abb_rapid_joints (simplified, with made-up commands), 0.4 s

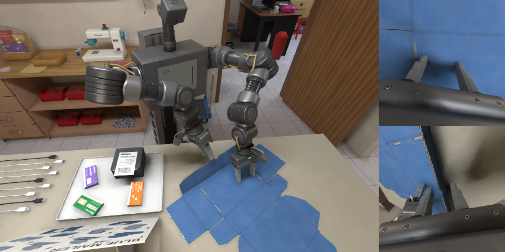R joints 119 18 -115 121 -53 -11 92, 521 -71 932, 40 24 -88, -89 -10 -44, 36. L joints 108 -1 -124 78 -54 6 -14, 648 39 857, 33 -3 -94, -9 -100 0, 60. Torso joints 629. Base. Camera 905 -374 1544, -64 36 -68, 50 87 -1
T_ROB_R: MoveAbsJ [118.8,18.5,-115.1,120.8,-53.1,-10.5,91.6], v10, fine, tool0;
T_ROB_R: g_MoveTo 36.0;
T_ROB_L: MoveAbsJ [108.3,-0.9,-124.3,77.6,-54.5,6.2,-14.0], v10, fine, tool0;
T_ROB_L: g_MoveTo 59.8;
Set_torso [629.4];
Set_base [0.0,0.0,0.0];

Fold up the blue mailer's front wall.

T_ROB_R: MoveAbsJ [114.1,16.9,-116.9,116.3,-52.4,-13.4,87.8], v100, fine, tool0;
T_ROB_R: g_MoveTo 30.0;
T_ROB_L: MoveAbsJ [107.5,-0.9,-124.7,77.4,-54.2,6.5,-14.5], v20, fine, tool0;
T_ROB_L: g_MoveTo 59.7;
Set_base [0.2,0.0,0.0];
